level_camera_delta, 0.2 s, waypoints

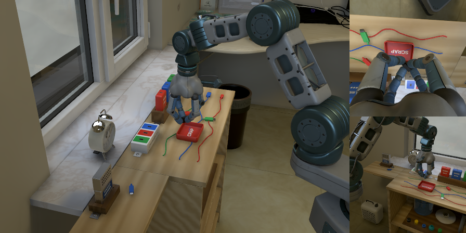R 44 612 1041, 0 100 0, -84 0 -54, 25, tips 0 -22 156, 12 0 152, 0 22 157, -17 0 154. Camera 694, 1 50 86, 100 -1 0

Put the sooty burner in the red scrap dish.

R516513524501509500485t500508496i499500499m500486493r504500498
